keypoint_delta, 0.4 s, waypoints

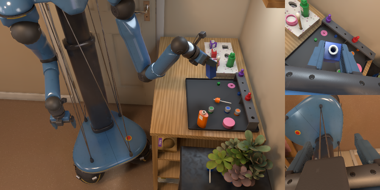R -490 1094 822, -4 99 14, -100 -3 -6, 94. L 296 744 917, 75 62 24, 39 -12 -91, 34. Base. Camera 1821, -3 72 69, 100 5 0

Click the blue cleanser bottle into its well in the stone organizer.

R500500500 L583496612485491575468491541 B500500500
